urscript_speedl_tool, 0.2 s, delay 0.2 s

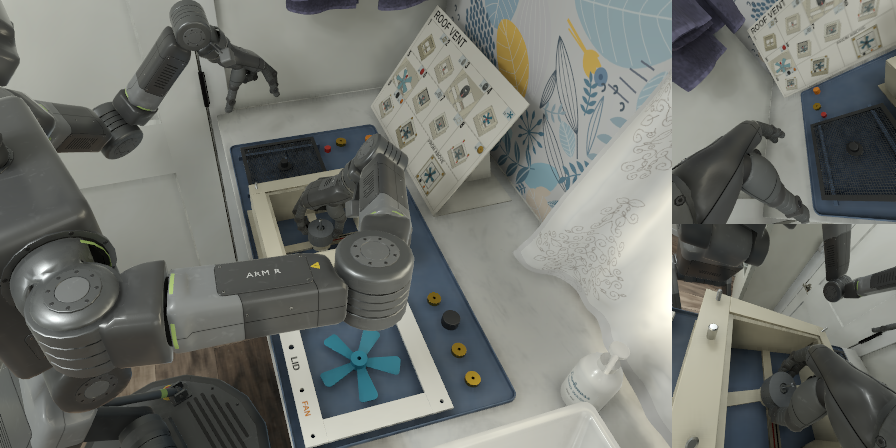R -17 775 698, 0 100 0, -96 0 29, 43, tips 14 17 124, 24 76 125, 6 75 125, -10 42 56, -22 42 51. L -176 674 1000, 0 100 0, -80 0 -61, 96, tips 15 12 123, 24 -105 124, 6 -106 125, -10 -40 66, -22 -39 60. Base. Camera 822, 1 74 68, 100 -2 0

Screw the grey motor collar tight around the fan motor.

speedl(in_tool([0.001, -0.001, -0.001, -0.02, -0.01, 1.37]), a=5) # right
rq_move(179) # right
set_thumb([0.000, 0.000, 0.000]) # right
set_index([0.000, 0.000, 0.000]) # right
set_middle([0.000, 0.000, 0.000]) # right
set_ring([0.000, 0.000, 0.000]) # right
set_little([0.000, 0.000, 0.000]) # right
speedl(in_tool([0.000, 0.000, 0.000, 0.00, 0.00, 0.00]), a=5) # left
rq_move(0) # left
set_thumb([0.000, 0.000, 0.000]) # left
set_index([0.000, 0.000, 0.000]) # left
set_middle([0.000, 0.000, 0.000]) # left
set_ring([0.000, 0.000, 0.000]) # left
set_little([0.000, 0.000, 0.000]) # left
set_base([0.000, 0.000, 0.00])
